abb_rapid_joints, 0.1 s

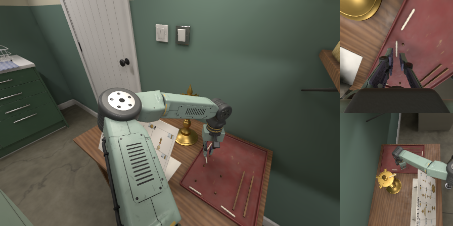R joints -63 112 102 107 72 73 116, 697 96 70, 0 0 -100, 42 -91 -1, 16. Torso joints 599. Base. Camera 231 43 614, 70 40 -59, 50 -87 0
MoveAbsJ [-63.4,111.9,102.5,107.5,72.0,72.7,116.4], vmax, fine, tool0;
g_MoveTo 16.1;
Set_torso [599.3];
Set_base [0.0,0.0,0.0];

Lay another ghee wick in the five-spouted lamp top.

MoveAbsJ [-63.5,108.0,103.5,108.3,76.3,72.0,114.7], vmax, fine, tool0;
Set_base [0.0,0.1,0.0];
